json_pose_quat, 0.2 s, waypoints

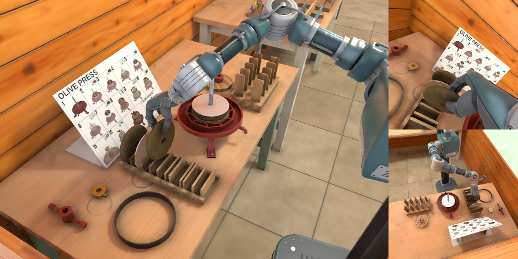R 657 45 198, 0 4 -100, 98 -20 -1, 16, tips 15 32 124, 24 64 125, 6 64 125, -10 41 56, -22 42 51. Base. Camera 320 700 838, 24 -71 -67, -94 -33 1
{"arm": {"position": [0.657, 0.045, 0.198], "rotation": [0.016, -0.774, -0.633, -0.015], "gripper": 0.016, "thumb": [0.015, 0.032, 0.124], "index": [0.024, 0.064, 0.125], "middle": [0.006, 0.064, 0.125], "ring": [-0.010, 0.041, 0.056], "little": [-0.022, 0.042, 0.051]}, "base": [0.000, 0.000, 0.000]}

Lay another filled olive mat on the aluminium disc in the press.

{"arm": {"position": [0.653, 0.025, 0.218], "rotation": [0.047, -0.802, -0.594, -0.046], "gripper": 0.002, "thumb": [0.018, 0.056, 0.115], "index": [0.022, 0.051, 0.121], "middle": [0.006, 0.052, 0.120], "ring": [-0.010, 0.042, 0.056]}}
